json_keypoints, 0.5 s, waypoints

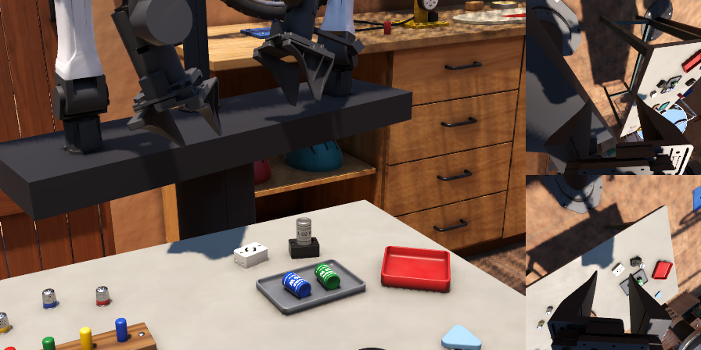R 365 -249 165, 17 27 -95, 67 67 32, 54. L 221 68 138, 26 -46 -85, 95 -6 32, 75. Camera 1123 -701 428, -75 56 -35, 60 80 -3
{"right": {"points": [344.0, -281.9, 278.2, 340.2, -274.1, 152.9, 389.6, -224.3, 176.3]}, "left": {"points": [189.8, 123.3, 239.6, 265.6, 65.7, 152.5, 175.7, 71.1, 122.5]}}

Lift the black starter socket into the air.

{"right": {"points": [412.5, -264.7, 228.4, 390.9, -236.1, 108.1, 462.2, -221.6, 121.5]}}
